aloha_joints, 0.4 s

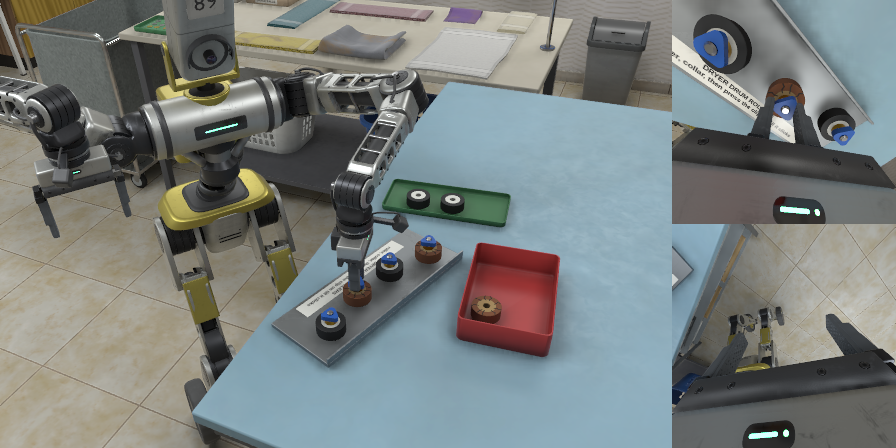R joints -7 129 29 107 132 -94 31, 345 -312 281, 0 0 -100, 0 -100 0, 110. L joints 107 26 -113 86 -73 76 -77, 497 121 70, 0 0 -100, 76 -66 0, 27. Torso joints 375. Base. Camera 1339 -310 891, -73 34 -59, 45 89 -5
[1.864, 0.462, -1.972, 1.493, -1.282, 1.331, -1.342, 0.24, -0.131, 2.246, 0.503, 1.871, 2.305, -1.635, 0.546, 1.00, 0.375, 0.000, 0.000, 0.000]

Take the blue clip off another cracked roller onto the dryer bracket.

[1.918, 0.501, -1.948, 1.552, -1.258, 1.378, -1.322, 0.00, -0.136, 2.248, 0.504, 1.868, 2.305, -1.633, 0.545, 1.00, 0.375, 0.000, 0.000, 0.000]
